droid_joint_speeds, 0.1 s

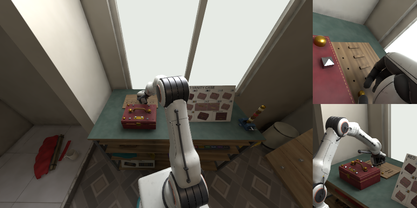R joints 3 34 93 34 24 -62, 767 36 22, 2 1 -100, 95 32 3, 8, tips 24 46 155, 25 88 157, 8 61 105, -14 57 94, -31 55 84. Torso joints 496. Base. Camera 22 131 709, 70 -22 -68, -30 -95 0

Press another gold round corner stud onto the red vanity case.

[0.00, 0.02, 0.01, 0.05, -0.03, -0.04, 0.94, 0.000, 0.000, 0.000, 0.000, 0.000, 0.000, 0.000, 0.000, 0.000, 0.000, 0.000, 0.000, 0.000, 0.000, 0.000, 0.000, 0.000, 0.000, 0.00]
